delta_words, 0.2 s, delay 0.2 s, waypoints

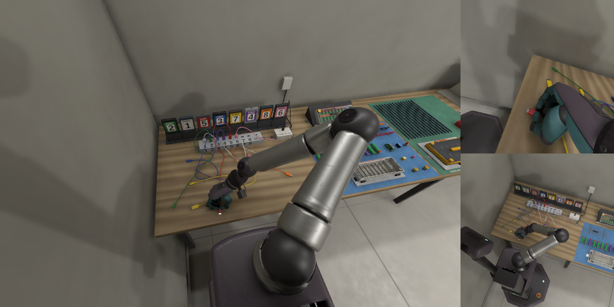R -47 759 288, 1 94 -34, -100 0 -3, 0, tips 18 36 105, 18 60 108, 6 43 73, -9 40 65, -21 38 59. Base. Camera 762, 0 79 61, 100 0 0

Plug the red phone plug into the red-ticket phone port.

R right 3 down 5 near 1 open 5t499496502i500500500m500501501r500500501l500500501 B499500500
